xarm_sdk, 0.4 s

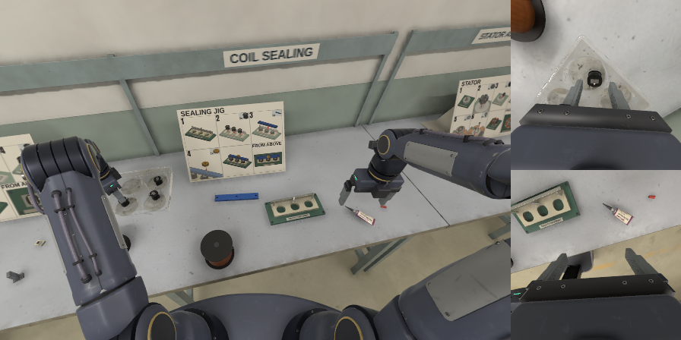R 405 -317 197, 0 0 -100, 0 -100 0, 110. L 519 519 60, 0 0 -100, 67 74 0, 49. Base. Head 0 49. Camera 51 1 741, 66 0 -75, 0 -100 0
right.set_servo_cartesian([404.7, -316.5, 197.5, 180.0, 0.1, 0.0])
right.set_gripper_position(850)
left.set_servo_cartesian([518.9, 518.8, 60.0, -179.9, 0.0, 137.9])
left.set_gripper_position(378)
base.move(0.0, 0.0, 0.0)
head.move(0.0, 48.8)

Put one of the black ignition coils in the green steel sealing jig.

left.set_servo_cartesian([517.1, 516.8, 59.4, -179.9, 0.0, 138.4])
left.set_gripper_position(356)
head.move(-0.2, 48.8)
